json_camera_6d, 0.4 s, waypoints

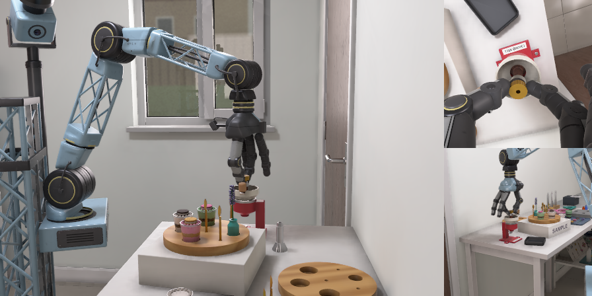R 61 75 1247, 1 99 14, 47 -13 87, 20, tips 0 -22 176, 30 95 176, 0 21 178, -30 94 176. Camera 417, -1 -99 -14
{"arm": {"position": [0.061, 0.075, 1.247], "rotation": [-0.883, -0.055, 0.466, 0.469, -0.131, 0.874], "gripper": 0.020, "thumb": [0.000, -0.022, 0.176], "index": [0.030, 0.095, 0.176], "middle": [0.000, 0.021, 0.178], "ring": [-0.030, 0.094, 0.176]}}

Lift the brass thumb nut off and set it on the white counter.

{"arm": {"position": [0.063, 0.076, 1.244], "rotation": [-0.976, 0.050, -0.211, -0.216, -0.134, 0.967], "gripper": 0.005, "thumb": [0.000, -0.009, 0.171], "index": [0.030, 0.094, 0.177], "middle": [0.000, 0.000, 0.169], "ring": [-0.030, 0.095, 0.176]}}
